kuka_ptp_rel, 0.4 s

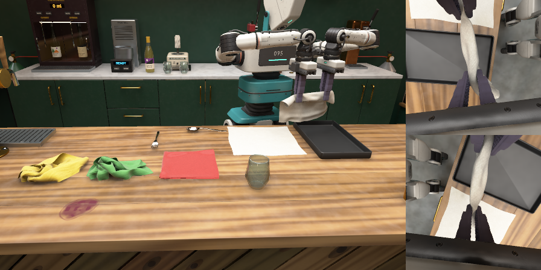R joints 108 19 -90 94 107 -95 -15, 427 -40 1086, 0 0 -100, 100 2 0, 8. L joints 108 28 -91 99 108 -95 -18, 428 91 1088, 0 -1 -100, -100 1 0, 18. Torso joints 399. Base. Camera 1514 -773 1463, -88 25 -40, 27 96 1

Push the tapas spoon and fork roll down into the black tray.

R: GRIP(6.9)
L: GRIP(14.6)
SET_base({forward 0.0, left 0.0, turn_left -2.69})
